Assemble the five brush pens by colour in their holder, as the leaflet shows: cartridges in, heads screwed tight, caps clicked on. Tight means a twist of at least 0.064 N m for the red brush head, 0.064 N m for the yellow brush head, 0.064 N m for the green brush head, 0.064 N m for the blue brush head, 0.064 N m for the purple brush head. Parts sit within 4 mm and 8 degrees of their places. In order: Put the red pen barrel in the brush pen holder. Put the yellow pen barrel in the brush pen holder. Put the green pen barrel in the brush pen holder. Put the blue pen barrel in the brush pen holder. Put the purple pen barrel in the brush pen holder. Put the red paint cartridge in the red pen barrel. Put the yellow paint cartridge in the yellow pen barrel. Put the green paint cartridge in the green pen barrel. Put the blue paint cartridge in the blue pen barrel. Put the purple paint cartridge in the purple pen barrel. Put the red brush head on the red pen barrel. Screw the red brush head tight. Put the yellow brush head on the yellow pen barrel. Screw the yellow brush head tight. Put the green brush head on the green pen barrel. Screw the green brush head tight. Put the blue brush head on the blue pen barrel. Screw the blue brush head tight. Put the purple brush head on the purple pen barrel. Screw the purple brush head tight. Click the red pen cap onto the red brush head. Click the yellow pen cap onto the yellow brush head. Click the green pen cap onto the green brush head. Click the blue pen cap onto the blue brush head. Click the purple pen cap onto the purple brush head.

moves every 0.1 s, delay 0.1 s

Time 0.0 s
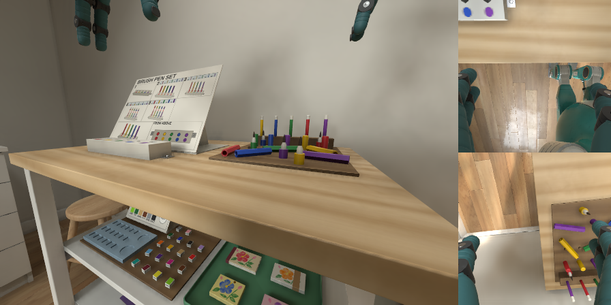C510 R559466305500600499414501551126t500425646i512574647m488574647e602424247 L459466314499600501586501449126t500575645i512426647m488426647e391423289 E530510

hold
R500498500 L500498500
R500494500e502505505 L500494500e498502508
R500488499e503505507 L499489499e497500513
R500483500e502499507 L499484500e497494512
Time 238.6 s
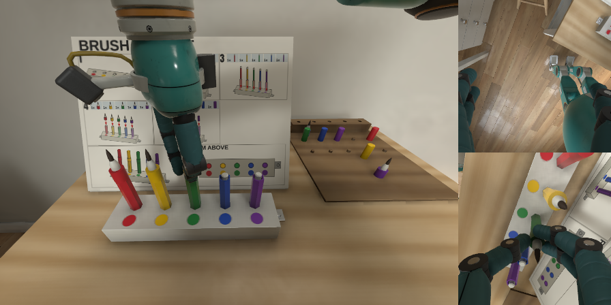C536 R486538291501600500453500589007t500487644i512506645m488515646e558485309 L398465237499600500592501540126t500575645i512426647m488426647e395416163 E476537

hold
Rt500510496i500499500m500488496
Rt500503499m500496499
Rt500499500i500501500m500501500
Rt500498500i500502500m500502500
Rt500497500i500504500m500503500
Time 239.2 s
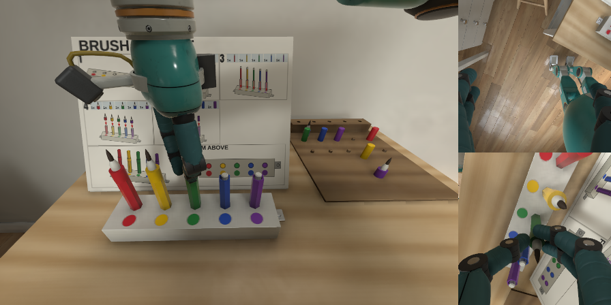C536 R486538291501600500454500589008t500486645i512506645m488516647e558485309 L398465237499600500592501540126t500575645i512426647m488426647e395416163 E476537

Rt500496500i500506501m500504500
Rt500495500i500513501m500504500
Ri500514502m500502500
Rt500497501i500509501
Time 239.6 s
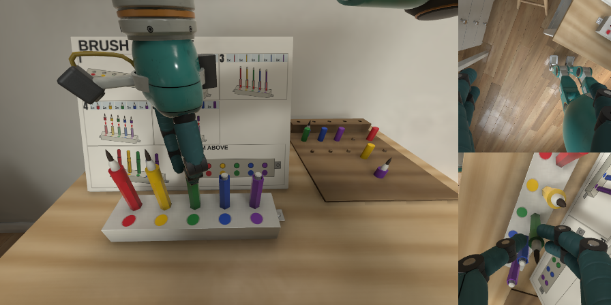C536 R486538291501600500454500589018t500481645i512513645m488520647e558485309 L398465237499600500592501540126t500575645i512426647m488426647e395416163 E476537

Ri500503501
R500498500
R500489500
R500478500
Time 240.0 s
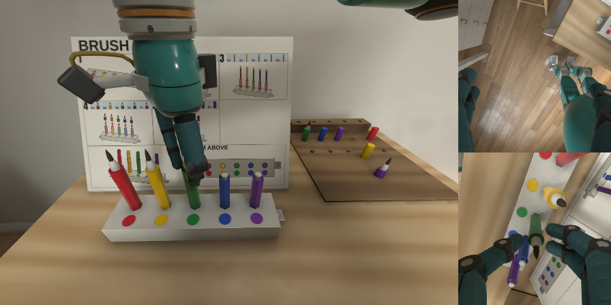C536 R486538291501600500454500589026t500478646i512521646m488521647e558485309 L398465237499600500592501540126t500575645i512426647m488426647e395416163 E476537

R500470499
R502468500e499474505
R515476504500502499500e514471506
R530486508499506500500e531481503
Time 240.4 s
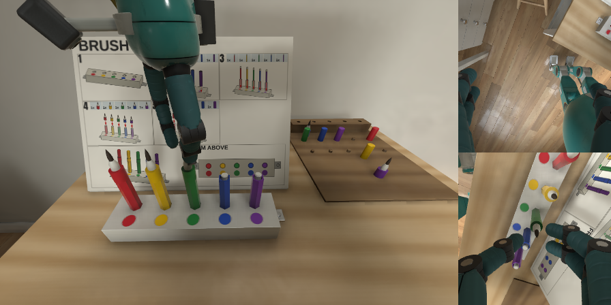C536 R487526291501600500454500589026t500478646i512521647m488521647e558478310 L398465237499600500592501540126t500575645i512426647m488426647e395416163 E476537

R546500511499509500500e549494499
R555511513500510500500
R559516515500510500500
R559515515500510500500
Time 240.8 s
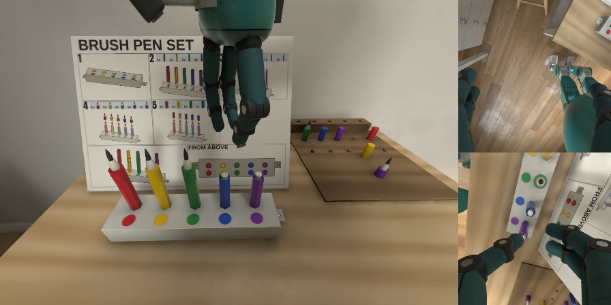C536 R505525295501600500465500594026t500478646i512521647m488521647e577473310 L398465237499600500592501540126t500575645i512426647m488426647e395416163 E476537

R558515515500511499500
R558515517500511500500
R556515522500510500500
R555515527500509500500
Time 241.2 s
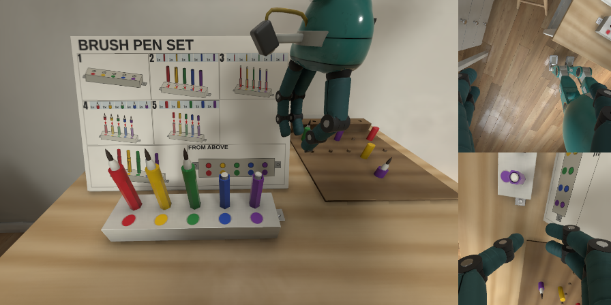C536 R530531302500600500480500598026t500478646i512521647m488521647e604471300 L397465237499600500592501540126t500575645i512426647m488426647e395416163 E476537

R552514533500508500500
R548513538500508500500
R541511544501508500500
R535510550501507500500
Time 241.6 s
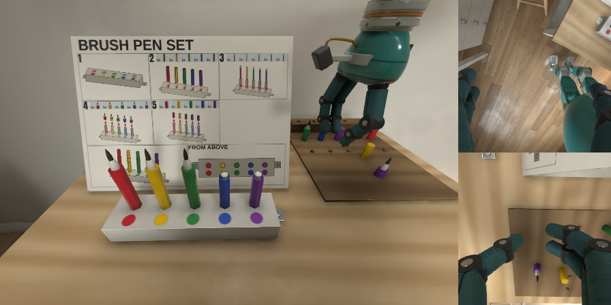C536 R550537313500600499491501600026t500478646i512521647m488521647e620464288 L398465237499600500592501540126t500575645i512426647m488426647e395416163 E476537

R527507555501506500500
R520506557500506500500
R516508557500506500500
R513511551501505500500
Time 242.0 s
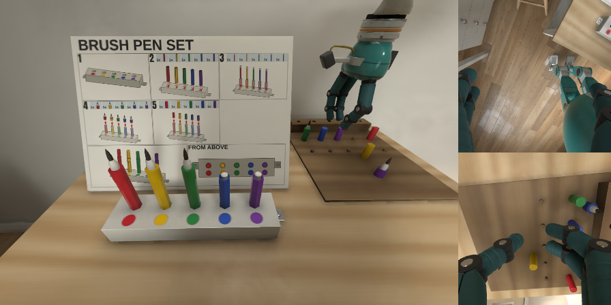C536 R565541338500600499503501600026t500478646i512521647m488521647e619467289 L398465237499600500592501540126t500575645i512426647m488426647e395416163 E476537

R508516533
R503518514501501499500
R500513504
hold
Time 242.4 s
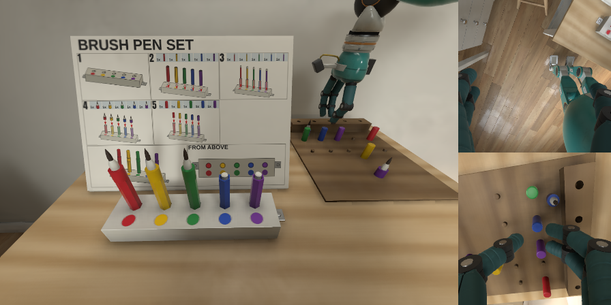C536 R570547353500600499508501600026t500478646i512521647m488521647e613473294 L398465237499600500592501540126t500575645i512426647m488426647e395416163 E476537

hold
hold
R500512499
R500522499
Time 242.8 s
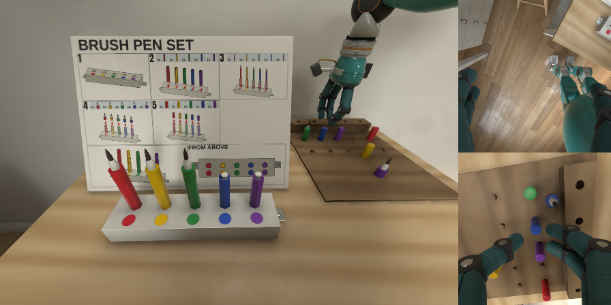C536 R569548353500600500508500600026t500478646i512521647m488521647e612474294 L398465237499600500592501540126t500575645i512426647m488426647e395416163 E476537

R499523499
R499515500
R500508500
hold
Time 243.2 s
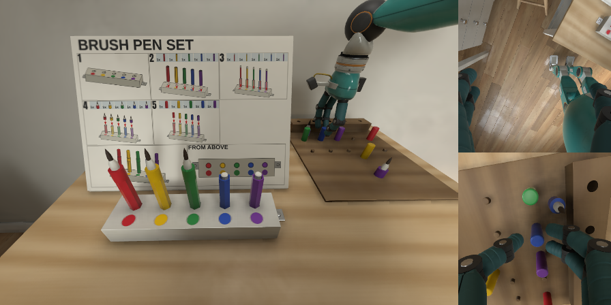C536 R569557353500600500508500600026t500478646i512521647m488521647e611478294 L398465237499600500592501540126t500575645i512426647m488426647e395416163 E476537

hold
hold
Rt500505500i500495500m500495500
hold
Rt500505500i500495500m500495500
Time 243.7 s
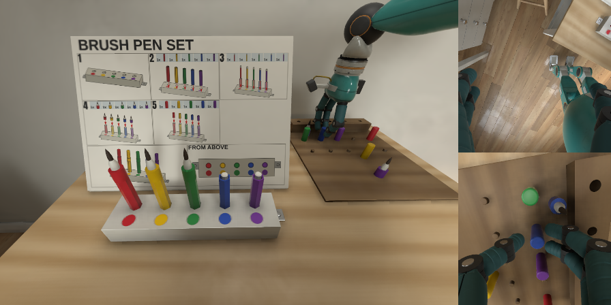C536 R569557353500600500508500600021t500481646i512519647m488519647e611479294 L398465237499600500592501540126t500575645i512426647m488426647e395416163 E476537

Rt500505500i500495500m500495500
Rt500505500i500495500m500495500
Rt500505500i500495500m500495500
Rt500505500i500495500m500495500
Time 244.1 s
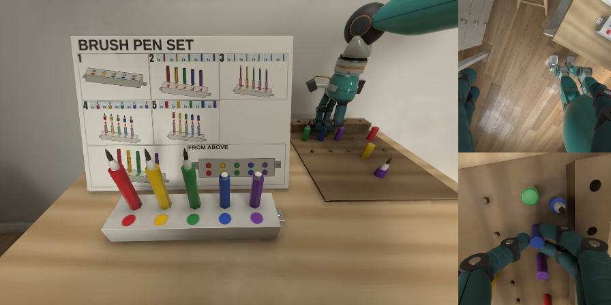C536 R569557353500600500508500600010t500487646i512513647m488513647e611479294 L398465237499600500592501540126t500575645i512426647m488426647e395416163 E476537

Rt500501500i500499500m500499500
Rt500504497i500497498m500497498
Rt500508496i500495497m500494497
R500497500
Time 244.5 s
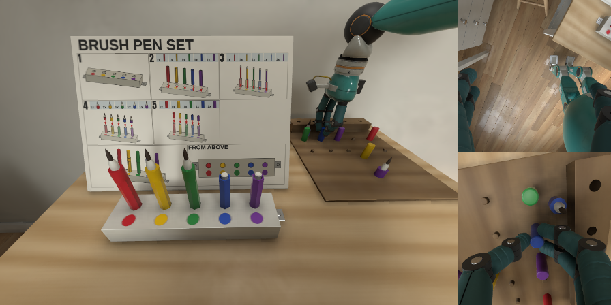C536 R569557353500600500508500600008t500487646i512511647m488512647e611479294 L398465237499600500592501540126t500575645i512426647m488426647e395416163 E476537

R500491500t500507498
R500481500i500496499
R500472500
R497470491
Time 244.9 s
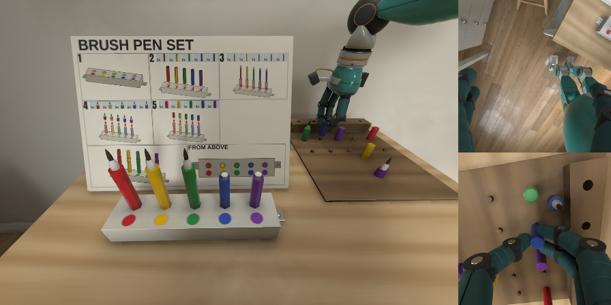C536 R569552353500600500508500600006t500488646i512511646m488512647e612477294 L398465237499600500592501540126t500575645i512426647m488426647e395416163 E476537

R493473475
R490483460
R488495452
R489509458e512492489
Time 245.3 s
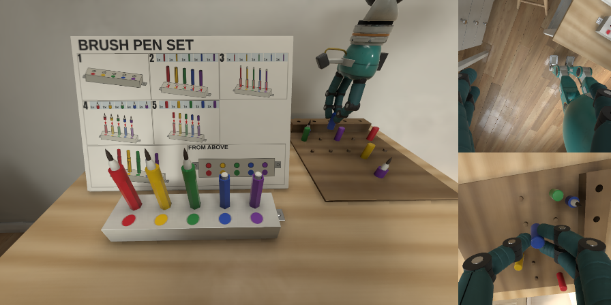C536 R567542343500600500508500600006t500488646i512511647m488512647e617469290 L398465237499600500592501540126t500575645i512426647m488426647e395416163 E476537

R493523476e504502496
R497530491
R499529498
R500522500
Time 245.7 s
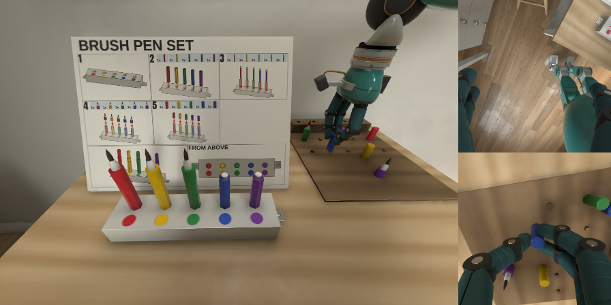C536 R563552331500600500508500600006t500488646i512511647m488512647e620470288 L398465237499600500592501540126t500575645i512426647m488426647e395416163 E476537

R500516500
R500509500
R500504500
hold
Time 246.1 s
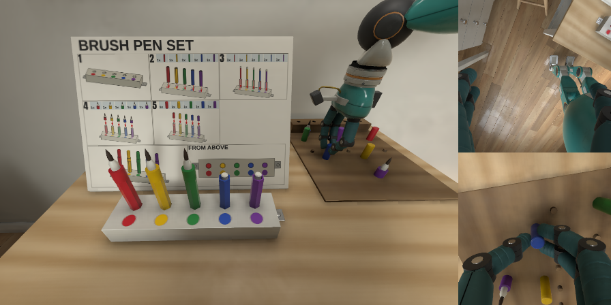C536 R563558331500600500508500600006t500488646i512511647m488512647e619474288 L398465237499600500592501540126t500575645i512426647m488426647e395416163 E476537

hold
hold
Rt500503499i500498499m500497499
Rt500501500i500499500m500500501
Rt500499500i500502500m500502500
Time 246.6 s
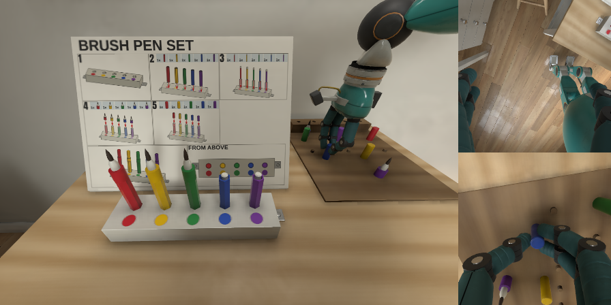C536 R563558331500600500508500600007t500488646i512511647m488512647e619474288 L398465237499600500592501540126t500575645i512426647m488426647e395416163 E476537

R501501500t500497500i500503500m500503500
Rt500496500i500504500m500504500
Rt500492500i500508500m500508500
Ri500506500m500505500
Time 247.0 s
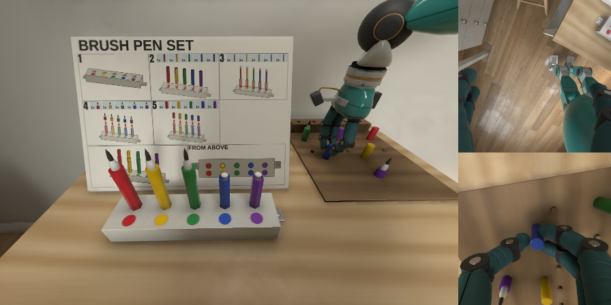C536 R563558331500600500508500600013t500485646i512514647m488515647e619474288 L398465237499600500592501540126t500575645i512426647m488426647e395416163 E476537

hold
hold
hold
R500494500
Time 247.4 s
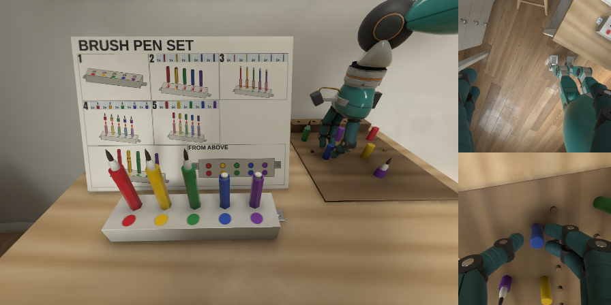C536 R563558331500600500508500600024t500479646i512520647m488520647e619474288 L398465237499600500592501540126t500575645i512426647m488426647e395416163 E476537

R500483500
R499474502500502500500
R498471504500507500500
R498476509500516500500
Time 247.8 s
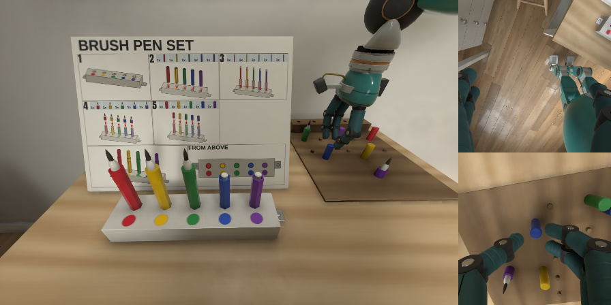C536 R563550332500600500510500599025t500479646i512520647m488520647e620471288 L398465237499600500592501540126t500575645i512426647m488426647e395416163 E476537

R497488514500526500500
R495498519499532501500
R495502520499534500500
R495501520500534500500
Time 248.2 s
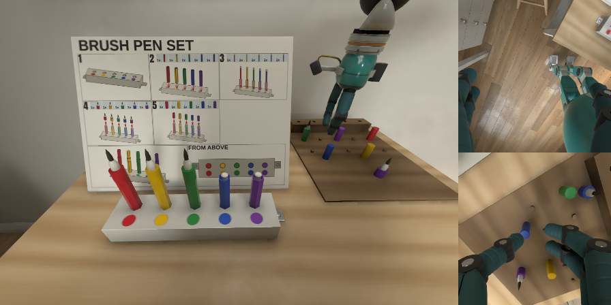C536 R562546338500600499548501588025t500479646i512520647m488520647e618471290 L398465237499600500592501540126t500575645i512426647m488426647e395416163 E476537

R497500519500534500500
R498501520500534500500e489504508
R498501520501534500500
R499501520500534500500
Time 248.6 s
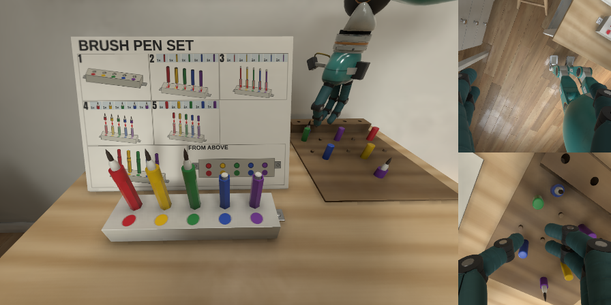C536 R561546346500600499581501558025t500479646i512520647m488520647e612474294 L398465237499600500592501540126t500575645i512426647m488426647e395416163 E476537

R500501520500534500500
R501501520500534500500
R501501520500534500500
R501503517500530500500
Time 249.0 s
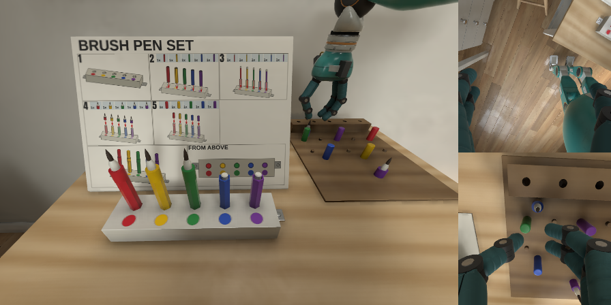C536 R561546354500600499599500511025t500479646i512520647m488520647e607476297 L398465237499600500592501540126t500575645i512426647m488426647e395416163 E476537

R500507512500522500500
R500507507501513500500
hold
hold
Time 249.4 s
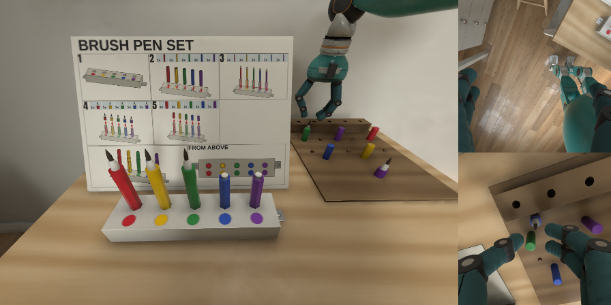C536 R561548360499600500597501477025t500479646i512520647m488520647e603479299 L398465237499600500592501540126t500575645i512426647m488426647e395416163 E476537

hold
hold
R501511500
R502521500
